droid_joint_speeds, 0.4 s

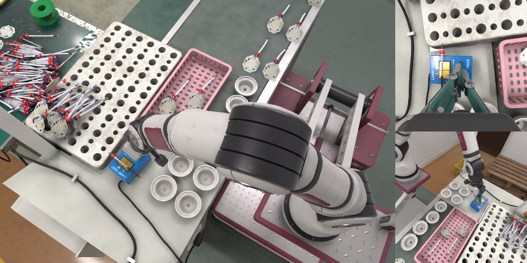R joints 56 32 -26 118 42 17 -18, 436 -520 821, 4 -34 -94, -99 11 -9, 0. Torso joints 301. Camera 589 -210 1660, -33 -20 -92, -51 86 0

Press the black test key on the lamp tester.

[0.06, 0.03, 0.07, 0.01, 0.04, -0.06, -0.05, 1.00, 0.000]
